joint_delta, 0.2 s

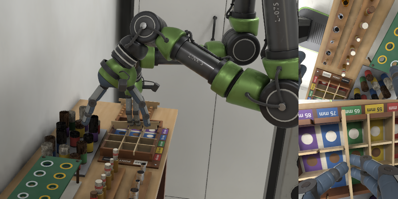R joints -12 -9 99 -31 -101 -82, 368 -197 65, -10 14 -99, 3 99 13, 0, tips 0 -7 144, 12 8 146, -12 8 147. L joints -20 -22 134 -22 -79 -147, 360 161 223, 0 0 -100, 96 26 0, 126, tips 0 75 145, 12 -74 147, -12 -74 147. Torso joints 820. Base. Camera 160 1187 675, 11 -93 -36, -99 -14 5

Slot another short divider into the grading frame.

R498503485496509502500t500517490i500484492m500483492
